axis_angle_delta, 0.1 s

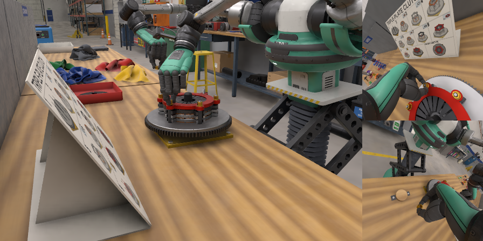R 450 -288 162, 0 1 -100, -64 77 0, 1, tips 15 34 124, 16 57 125, 7 45 63, -10 43 56, -22 42 50. L 518 41 120, -1 0 -100, -75 -66 0, 0, tips 15 -36 124, 16 -59 125, 7 -44 68, -10 -40 60, -21 -39 54. Base. Camera 797 820 342, -35 -88 -32, -93 37 -1

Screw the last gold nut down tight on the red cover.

right position: 0.0 0.0 -0.1; rotation: -0.87 0.48 0.06 0.1; gripper: 0.0; thumb: 0.2 1.4 -0.5; index: 0.2 -1.3 -0.5; middle: 0.0 -0.1 0.1; ring: 0.0 0.0 0.0; little: 0.1 0.0 0.1
left position: 0.1 0.2 -0.1; rotation: -0.02 0.01 -1.00 25.7; thumb: 0.1 -1.5 -0.5; index: 0.2 1.2 -0.4; middle: 0.0 0.0 -0.2; ring: 0.0 -0.1 -0.1; little: 0.0 0.0 -0.1
base: 0.0 0.0 0.0
